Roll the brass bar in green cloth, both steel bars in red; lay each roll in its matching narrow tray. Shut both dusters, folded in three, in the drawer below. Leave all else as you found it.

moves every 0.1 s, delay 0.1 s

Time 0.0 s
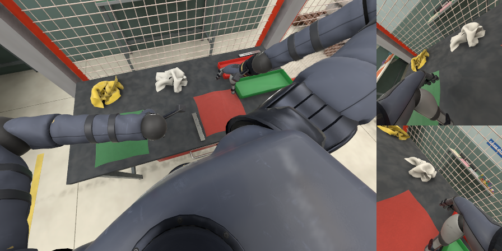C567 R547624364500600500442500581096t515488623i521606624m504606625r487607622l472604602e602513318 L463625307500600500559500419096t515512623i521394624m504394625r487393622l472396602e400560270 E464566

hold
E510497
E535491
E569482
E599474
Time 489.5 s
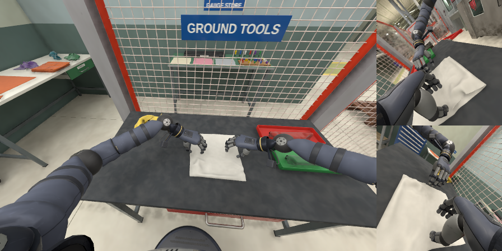C546 R555635339479597512414476545045t515516625i521576625m504576625r487576622l473579609e629565264 L508635341522597496404523516042t515482624i521425625m504424625r488426621l472424609e413595301 E505545

R500495539497486492500 L500496537502495508500t500501500i500499500m500499500
R500496537497486492500e470498540 L501498535502495508500
R500498533497486492500e467497539 L502499531501495507500
R500501528498488494500e468502532 L502502526501496505500
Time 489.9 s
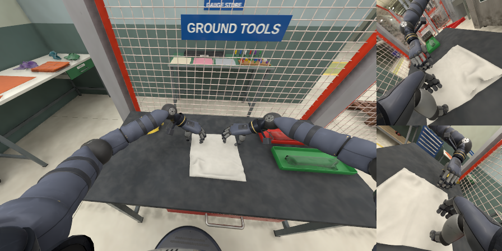C546 R556634356491600502403490524045t515517625i521576625m504576625r487576622l473579609e613566285 L508634358509600499401509507044t515482624i521424625m504424625r487423621l472421609e424588309 E505545

R501505523500491496500e472504526 L502505522501497504500
R501510520500491497500 L503509519501498503500
R501513519500491497500 L504512516501498503500
R500513515500493497500 L503512513500498503500
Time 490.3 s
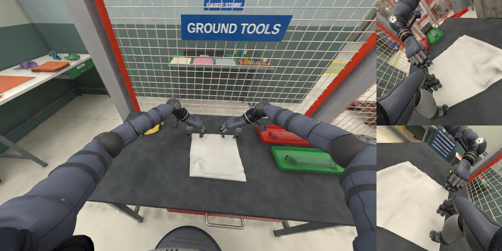C546 R556636366496600500400496508045t515517625i521576625m504576625r487576622l473579609e600569296 L509636367503600500400503503044t515483624i521424625m504424625r487423621l472421609e433586312 E505545

R500510510500495497500 L502510509
R501505505 L501505504501499501500
hold
R500499499501500500500
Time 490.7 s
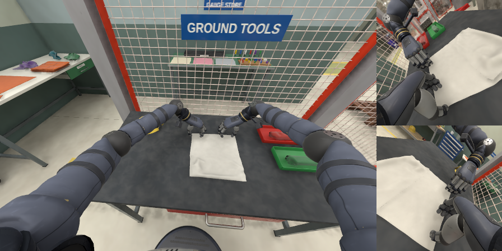C546 R557640370499600500400499502045t515517625i521576625m504576625r487576622l473579609e593570299 L510640371501600500400501501044t515483624i521424625m504424625r487423621l472421609e437585313 E505545

hold
hold
R504502502500502500500 L504502504
R509503503500505500500 L508503508500501500500
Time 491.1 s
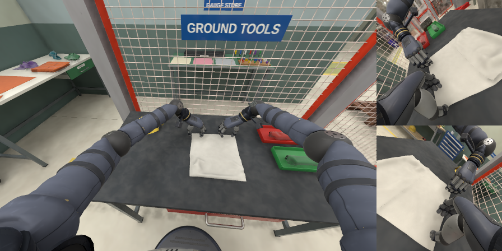C546 R557640370499600500400499502045t515517625i521576625m504576625r487576622l473579609e594570299 L510640371501600500400501501044t515483624i521424625m504424625r487423621l472421609e438585313 E505545

R510504503500507500500 L509503509
R509505503500508500500 L508504507500501500500
R505506502500506500500 L504506503
R501507501 L501507501
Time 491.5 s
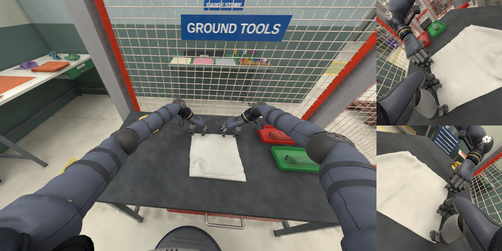C546 R560642371499600500401499512045t515517625i521576625m504576625r487576622l473579609e595572298 L513642374501600500400501503044t515483624i521424625m504424625r487423621l472421609e445584314 E505545

R499506500 L499507500
R499505500 L500505500
R500505499 L500504500
Rt500501499 L500505500
